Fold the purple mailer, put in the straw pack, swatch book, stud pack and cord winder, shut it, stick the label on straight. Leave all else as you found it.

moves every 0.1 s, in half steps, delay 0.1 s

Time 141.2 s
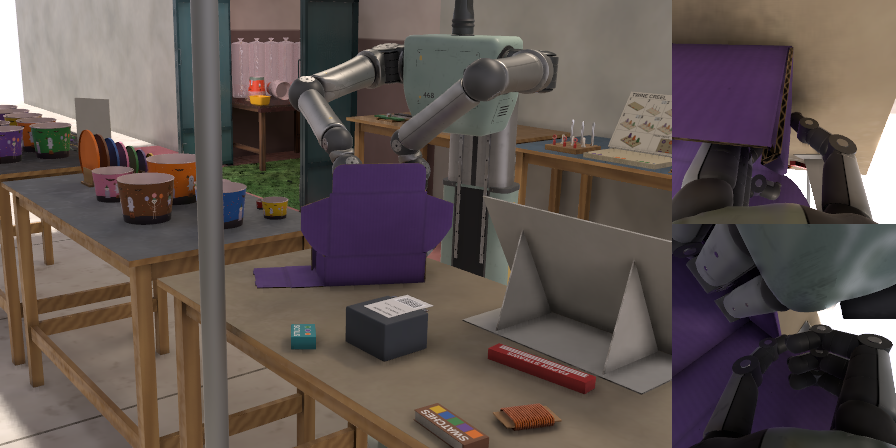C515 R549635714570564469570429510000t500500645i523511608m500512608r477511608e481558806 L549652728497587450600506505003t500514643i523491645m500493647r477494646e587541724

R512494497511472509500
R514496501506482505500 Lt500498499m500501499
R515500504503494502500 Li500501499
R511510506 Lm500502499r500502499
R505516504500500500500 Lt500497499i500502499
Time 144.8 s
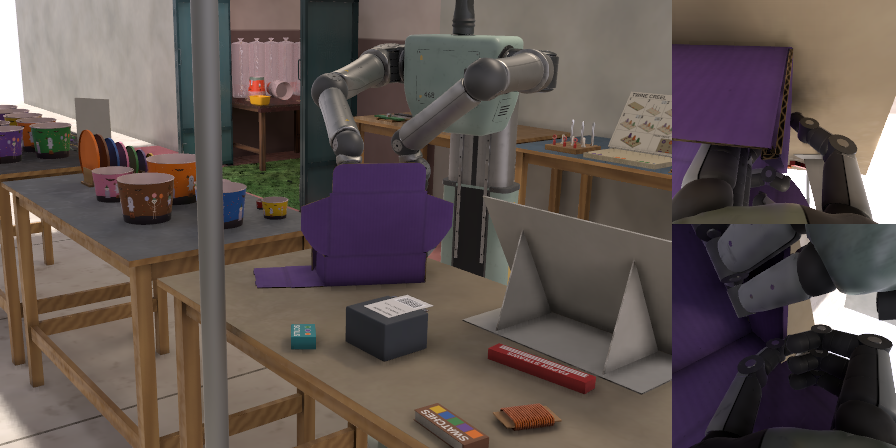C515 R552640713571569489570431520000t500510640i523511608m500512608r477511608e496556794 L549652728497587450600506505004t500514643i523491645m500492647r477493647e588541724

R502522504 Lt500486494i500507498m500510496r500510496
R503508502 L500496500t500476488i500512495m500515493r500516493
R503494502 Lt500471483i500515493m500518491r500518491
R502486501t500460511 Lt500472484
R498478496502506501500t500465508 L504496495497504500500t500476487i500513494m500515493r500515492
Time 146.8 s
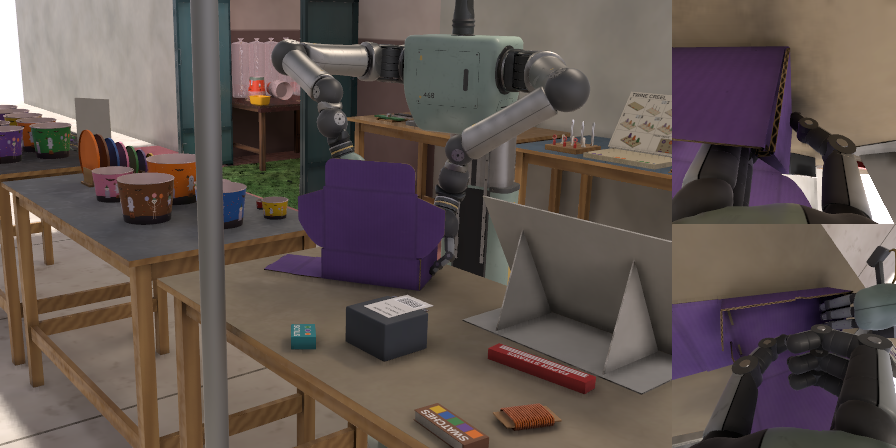C515 R518624739533592480589462473000t500500645i523511608m500512608r477511608e467534820 L556652710470586460586507450003t500514643i523491646m500493647r477495647e634545710

R450530555519508517500 L504500485499518502500
R447534545514508511500 L500498487497516500500
R462524529
R486508512502502501500
hold
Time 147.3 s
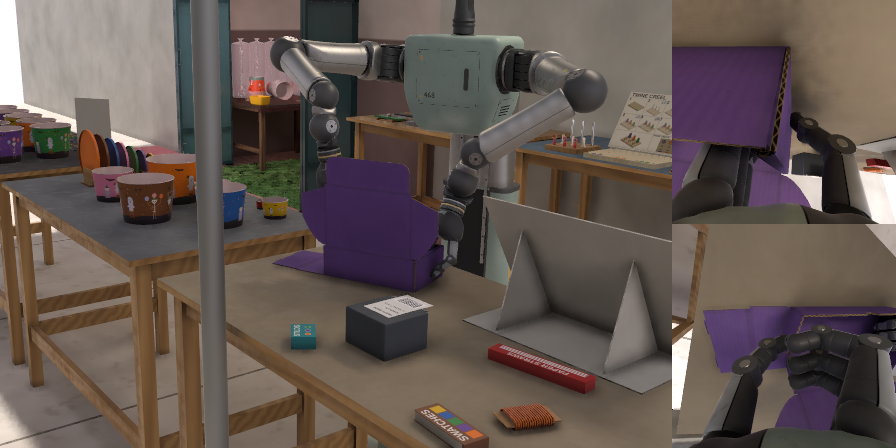C515 R504632751520598492590479462000t500500645i523511608m500512608r477511608e466533823 L556652705464586464578506438003t500514643i523491646m500493647r477495647e642546711

hold
L502500501
hold
Lt500484492i500509496m500510495r500509496
R500500503 Lt500498500i500501500m500501500r500501500
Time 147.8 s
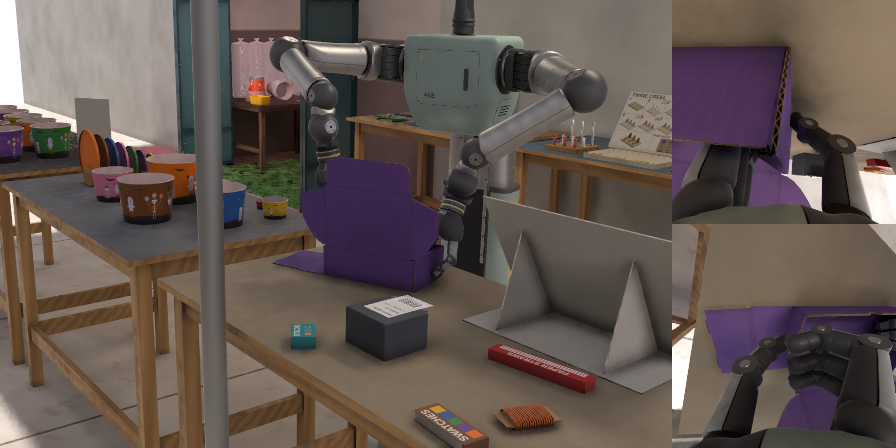C515 R504632752519598492590479462000t500500645i523511608m500512608r477511608e466533823 L556652705464586464578506438003t500514643i523491646m500493647r477495647e642546711

L502496501t500501500i500499500m500499500r500499500
hold
Lt500500499i500499499m500500499r500500499
L500498503t500500499m500499499r500499499
Lt500504500i500496500m500496500r500496500
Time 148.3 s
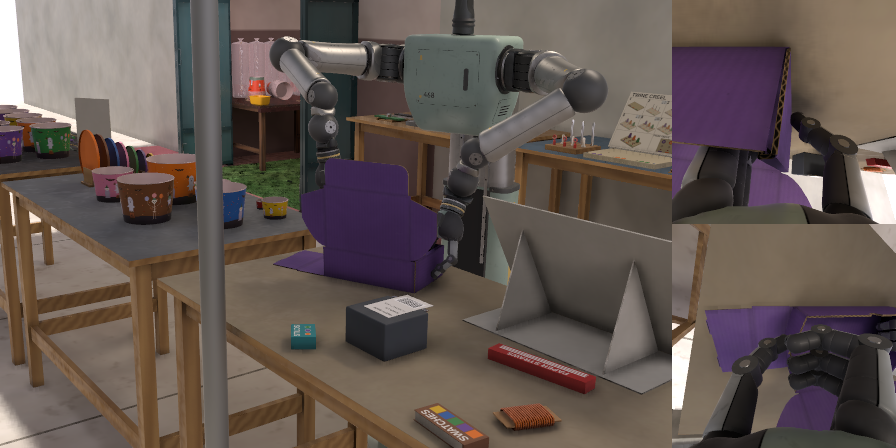C515 R504632752519598492590479462000t500500645i523511608m500512608r477511608e466533823 L556652705464586464578506438007t500516644i523489646m500491647r477493647e642546711

Lt500510501i500490501m500489500r500489500
Lt500514501i500488501m500487500r500485500
Lt500509501i500492501
Lt500503500r500493500
Lt500499500i500499500m500498500
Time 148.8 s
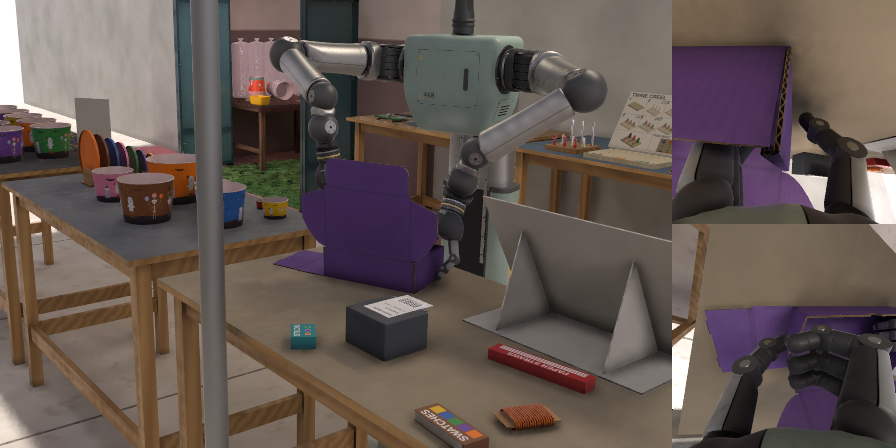C515 R504632752519598492590479462000t500500645i523511608m500512608r477511608e466533823 L556652705464586464578506438031t500527645i523478647m500478647r477478647e642546711

Lt500498500
Lt500497500
L500498503t500498500
L498496503
L496492505
L500484507
L505468514
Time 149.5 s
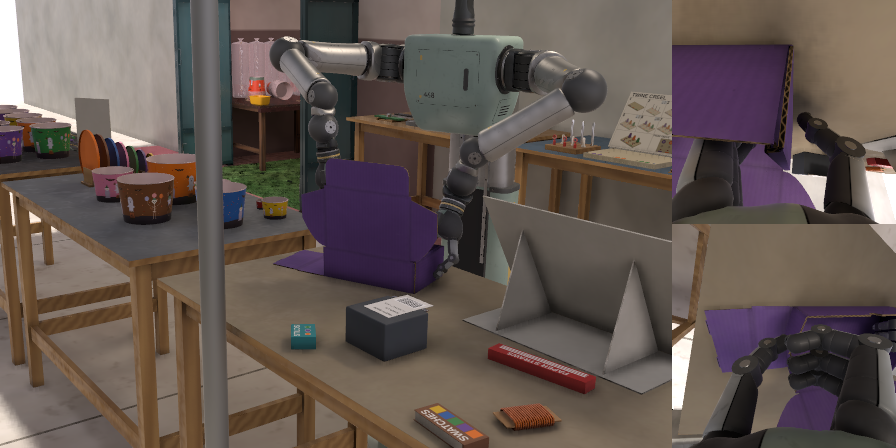C515 R504632752519598492590479462000t500500645i523511608m500512608r477511608e466533823 L556651706464586464578506438030t500525645i523477647m500477647r477477647e642545711

L510444520
L515424527e517460501
L523412533e521448506
Re504498495 L525414530504500501500e532452507
L524434518514496501500e543464510
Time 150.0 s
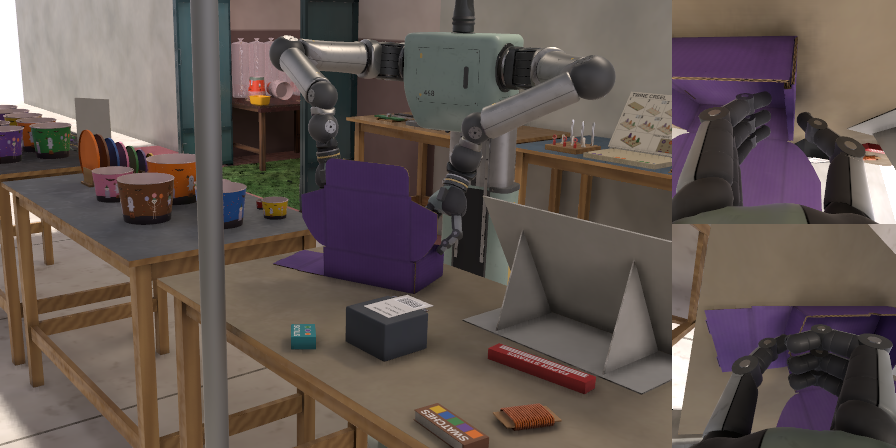C515 R504632751519598492590479462000t500500645i523511608m500512608r477511608e466533822 L559635711464586464578506438030t500525645i523477647m500477647r477477647e647537711

L518446506523494503500
L518458503526494502500
L515466504520494503500
hold
R500498503 L502494501
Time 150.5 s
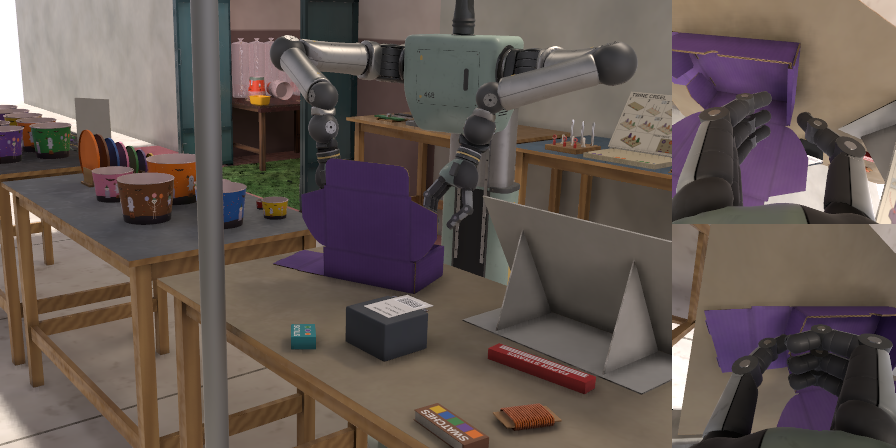C515 R504632752519598492590479462000t500500645i523511608m500512608r477511608e466532822 L565622714463590478580519443030t500525645i523477647m500477647r477477647e659530714

L499498502
hold
Lt500497501i500501500m500501500r500501500
Lt500483502i500502503m500502503r500502503
Lt500463499i500508506m500508506r500508506
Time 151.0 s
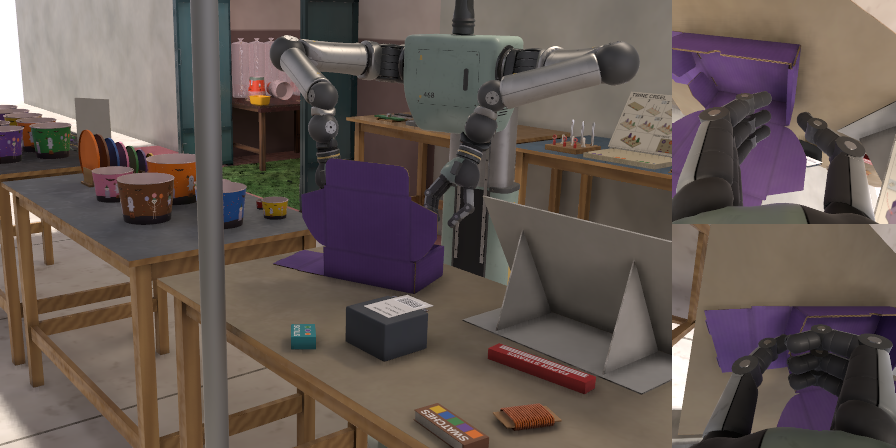C515 R504632752519598492590479462000t500500645i523511608m500512608r477511608e466532822 L565621714463590478580520444029t500524645i523477647m500477647r477477647e660530715

Lt500447489i500512508m500512507r500513508
Lt500452484i500512505m500512505
Lt500466484
Lt500475485i500505500m500514499r500506499
Lt500486490i500503499m500508500r500504499
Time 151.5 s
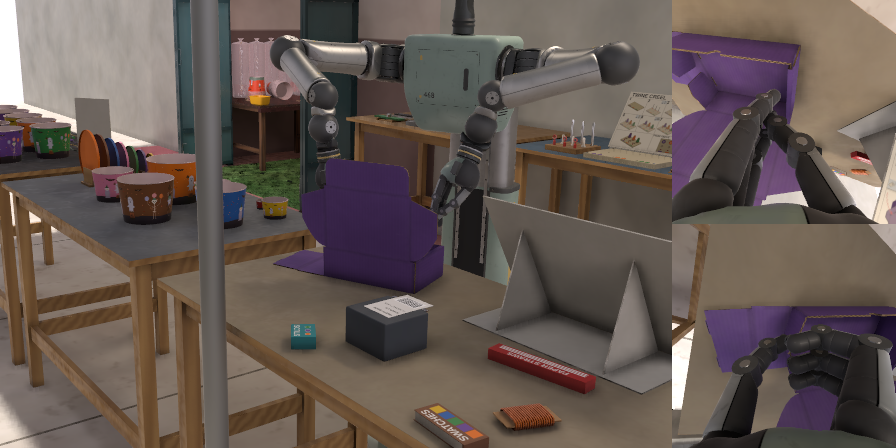C515 R504632752519598492590479462000t500500645i523511608m500512608r477511608e466532822 L565622714463590478580520444000t500482644i523488656m500472658r477488656e660530715

Lt500493494i500511492m500522492r500512491
Lt500506498i500505478m500524477r500505478
Lt500514500i500497462m500519458r500498462
Lt500517500i500490465m500516456r500488463
Lt500521505i500490479m500516467r500488477
